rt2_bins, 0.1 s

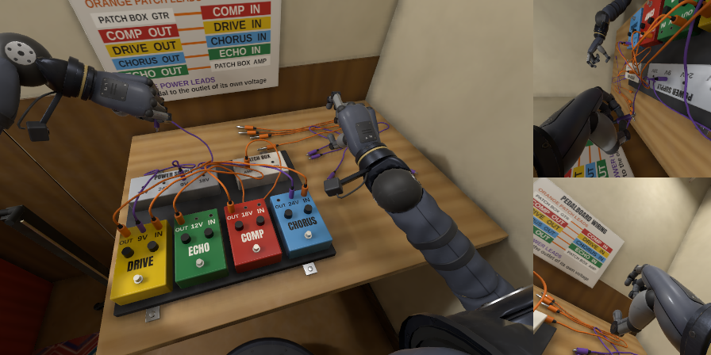R 521 -285 161, 86 0 -50, 50 -1 86, 34, tips 15 13 110, 15 81 111, 7 43 74, -10 40 66, -22 39 60. L 625 82 169, 53 -31 -79, 47 88 -3, 0, tips 18 -35 106, 19 -55 108, 7 -45 63, -10 -43 56, -22 -42 51. Base. Head -16 48. Camera 126 -22 475, 64 -19 -74, -28 -96 0

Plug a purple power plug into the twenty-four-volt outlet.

0 128 128 128 128 128 128 165 128 128 128 128 128 128 128 128 128 128 128 128 128 128 128 123 129 129 124 123 116 255 128 128 128 128 128 128 128 128 128 128 128 128 128 128 128 128 128 128 128 128
